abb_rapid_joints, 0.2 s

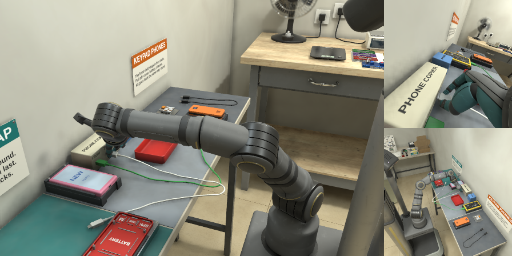R joints -66 38 -68 74 -7 75 116, 548 66 885, 46 -4 -89, -13 -99 -2, 4, tips 9 27 103, 13 50 105, 6 38 53. Torso joints 303. Base. Camera 68 742 1377, 31 -83 -46, -94 -35 0
MoveAbsJ [-66.0,37.9,-67.6,74.3,-7.2,75.0,116.3], vmax, fine, tool0;
g_MoveTo 4.1;
Set_thumb [9.2,27.2,103.1];
Set_index [13.3,49.8,105.2];
Set_middle [5.7,38.1,52.7];
Set_torso [303.3];
Set_base [0.0,0.0,0.0];

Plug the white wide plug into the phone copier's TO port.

MoveAbsJ [-62.6,40.9,-66.3,69.9,-5.2,77.5,117.9], vmax, fine, tool0;
g_MoveTo 0.0;
Set_thumb [17.7,53.1,91.7];
Set_index [19.5,21.8,90.2];
Set_middle [5.7,38.2,52.7];
Set_base [0.1,0.0,0.0];
